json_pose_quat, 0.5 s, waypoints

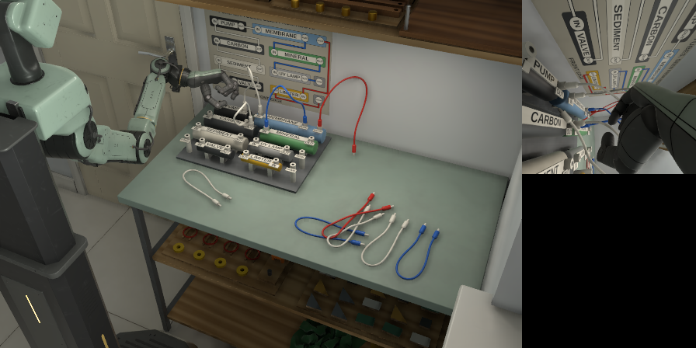R 750 -54 168, -23 -78 -59, 79 -50 36, 6, tips 22 38 128, 24 75 130, 8 52 89, -13 48 79. Base. Camera -678 -902 1249, 67 35 -65, 43 -90 -4
{"arm": {"position": [0.750, -0.054, 0.168], "rotation": [0.349, 0.815, 0.359, -0.293], "gripper": 0.006, "thumb": [0.022, 0.038, 0.128], "index": [0.024, 0.075, 0.130], "middle": [0.008, 0.052, 0.089], "ring": [-0.013, 0.048, 0.079]}, "base": [0.000, 0.000, 0.000]}

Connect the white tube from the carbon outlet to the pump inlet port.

{"arm": {"position": [0.763, -0.045, 0.144], "rotation": [0.465, 0.815, 0.279, -0.206], "ring": [-0.013, 0.049, 0.079]}}
